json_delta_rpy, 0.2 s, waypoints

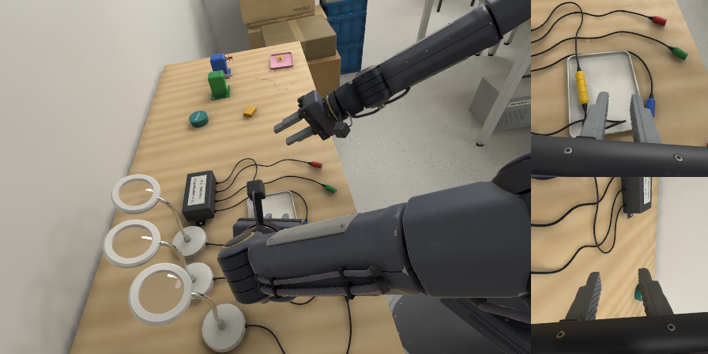R 580 240 98, 59 64 -49, 28 40 87, 40. L 417 409 77, 52 -54 -66, -72 -69 0, 23. Camera 128 578 576, 59 -33 -74, -62 -77 -15

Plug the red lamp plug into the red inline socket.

{"right": {"position": {"x": -6.1, "y": -2.7, "z": -7.2}, "rotation": {"roll": -8.3, "pitch": -3.6, "yaw": 3.3}}, "left": {"position": {"x": -21.2, "y": -6.8, "z": 2.9}, "rotation": {"roll": -0.4, "pitch": -0.3, "yaw": -6.0}, "grip": 0.28}}
